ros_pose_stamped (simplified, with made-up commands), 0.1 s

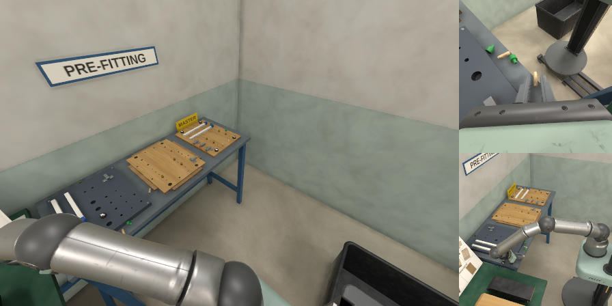R 523 196 -3, -47 -61 -64, -79 61 0, 17. Base. Camera -14 84 673, 49 -60 -63, -78 -63 0
pose: {position: {x: 0.5232, y: 0.1961, z: -0.0033}, orientation: {x: 0.402, y: -0.812, z: 0.185, w: 0.380}}
gripper: {position: 0.0170}
base: {forward: 0.0000, left: 0.0000, turn_left: 0.000}

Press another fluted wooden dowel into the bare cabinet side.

pose: {position: {x: 0.5236, y: 0.1962, z: -0.0042}, orientation: {x: 0.403, y: -0.812, z: 0.185, w: 0.380}}
